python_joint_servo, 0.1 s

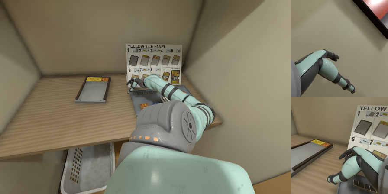R joints -39 44 45 100 79 -42 54, 248 -672 913, 62 21 -76, 40 -92 6, 40, tips 13 3 105, 13 76 106, 5 37 62. L joints -31 20 -2 130 34 19 58, 347 285 990, 79 -60 17, -55 -80 -25, 81, tips 13 10 103, 18 -89 104, 3 -89 105. Torso joints 267. Base. Head -78 41. Camera 59 -84 1401, 9 -74 -67, -97 -21 10
right.servo_j([-0.675, 0.763, 0.788, 1.754, 1.374, -0.726, 0.948])
right.gripper.move(0.040)
right.move_thumb(0.013, 0.003, 0.105)
right.move_index(0.013, 0.076, 0.106)
right.move_middle(0.005, 0.037, 0.062)
left.servo_j([-0.544, 0.351, -0.033, 2.262, 0.590, 0.333, 1.014])
left.gripper.move(0.081)
left.move_thumb(0.013, 0.010, 0.103)
left.move_index(0.018, -0.089, 0.104)
left.move_middle(0.003, -0.089, 0.105)
torso.move(0.267)
base.move(0.000, 0.000, 0.000)
head.move(-1.360, 0.715)

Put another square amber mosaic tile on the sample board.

right.servo_j([-0.806, 0.690, 0.827, 1.822, 1.542, -0.702, 0.786])
right.gripper.move(0.041)
right.move_thumb(0.012, 0.003, 0.105)
head.move(-1.359, 0.716)
